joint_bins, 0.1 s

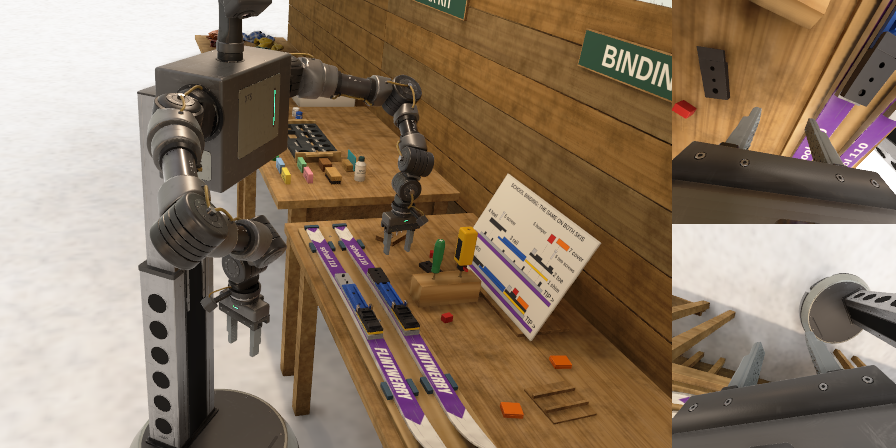R joints 77 56 -122 135 -62 -34 -90, 282 -341 952, 0 0 -100, -95 31 0, 58. L joints 80 45 -120 102 -54 -14 100, 439 343 911, -1 0 -100, -70 -72 1, 62. Torso joints 915. Base. Camera 840 -1385 1836, -30 85 -44, 93 37 8

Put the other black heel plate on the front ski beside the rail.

128 129 128 127 129 128 127 134 127 123 128 104 130 141 117 144 128 128 128 128
